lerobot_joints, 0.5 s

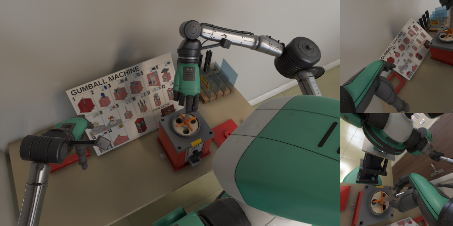R joints 110 29 -82 88 137 -99 -81, 409 -30 314, 0 1 -100, -85 52 1, 24, tips 15 27 125, 24 67 125, 7 66 125, -10 40 66, -22 39 59. L joints 120 92 -85 125 97 -74 11, 431 300 316, 1 0 -100, -91 42 0, 96, tips 15 16 121, 21 -108 123, 4 -110 123, -13 -111 119, -28 -108 100. Torso joints 205. Base. Camera 58 255 925, 48 -29 -83, -50 -86 1
{"right_j1.pos": 110.0, "right_j2.pos": 28.9, "right_j3.pos": -82.3, "right_j4.pos": 87.9, "right_j5.pos": 136.5, "right_j6.pos": -98.6, "right_j7.pos": -80.7, "right_grip.pos": 25, "right_thumb_x.pos": 14.5, "right_thumb_y.pos": 26.8, "right_thumb_z.pos": 124.5, "right_index_x.pos": 23.7, "right_index_y.pos": 66.5, "right_index_z.pos": 125.2, "right_middle_x.pos": 6.5, "right_middle_y.pos": 66.1, "right_middle_z.pos": 125.1, "right_ring_x.pos": -10.1, "right_ring_y.pos": 40.3, "right_ring_z.pos": 66.0, "right_little_x.pos": -21.7, "right_little_y.pos": 39.4, "right_little_z.pos": 59.2, "left_j1.pos": 119.6, "left_j2.pos": 91.5, "left_j3.pos": -84.7, "left_j4.pos": 125.1, "left_j5.pos": 97.3, "left_j6.pos": -74.0, "left_j7.pos": 10.6, "left_grip.pos": 100, "left_thumb_x.pos": 15.2, "left_thumb_y.pos": 15.9, "left_thumb_z.pos": 121.1, "left_index_x.pos": 21.3, "left_index_y.pos": -108.0, "left_index_z.pos": 123.3, "left_middle_x.pos": 4.1, "left_middle_y.pos": -110.2, "left_middle_z.pos": 123.5, "left_ring_x.pos": -12.8, "left_ring_y.pos": -111.0, "left_ring_z.pos": 119.5, "left_little_x.pos": -28.3, "left_little_y.pos": -108.4, "left_little_z.pos": 99.5, "t1.pos": 205.1, "forward.pos": 0.0, "left.pos": 0.0, "turn_left.pos": 0.0}

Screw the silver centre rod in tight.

{"right_j1.pos": 110.0, "right_j2.pos": 31.9, "right_j3.pos": -82.5, "right_j4.pos": 91.1, "right_j5.pos": 135.6, "right_j6.pos": -92.9, "right_j7.pos": -72.6, "right_grip.pos": 13, "right_thumb_x.pos": 14.5, "right_thumb_y.pos": 32.8, "right_thumb_z.pos": 124.5, "right_index_x.pos": 23.7, "right_index_y.pos": 60.2, "right_index_z.pos": 125.2, "right_middle_x.pos": 6.5, "right_middle_y.pos": 59.0, "right_middle_z.pos": 125.2, "right_ring_x.pos": -10.2, "right_ring_y.pos": 39.7, "right_ring_z.pos": 65.4, "right_little_x.pos": -21.4, "right_little_y.pos": 39.4, "right_little_z.pos": 58.9, "left_j1.pos": 119.6, "left_j2.pos": 91.5, "left_j3.pos": -84.7, "left_j4.pos": 125.2, "left_j5.pos": 97.3, "left_j6.pos": -74.0, "left_j7.pos": 10.7, "left_grip.pos": 100, "left_thumb_x.pos": 15.6, "left_thumb_y.pos": 16.1, "left_thumb_z.pos": 121.0, "left_index_x.pos": 21.6, "left_index_y.pos": -112.0, "left_index_z.pos": 120.7, "left_middle_x.pos": 4.2, "left_middle_y.pos": -110.4, "left_middle_z.pos": 123.5, "left_ring_x.pos": -12.7, "left_ring_y.pos": -111.1, "left_ring_z.pos": 119.4, "left_little_x.pos": -28.3, "left_little_y.pos": -108.5, "left_little_z.pos": 99.4, "t1.pos": 205.2, "forward.pos": 0.0, "left.pos": -0.1, "turn_left.pos": 0.0}
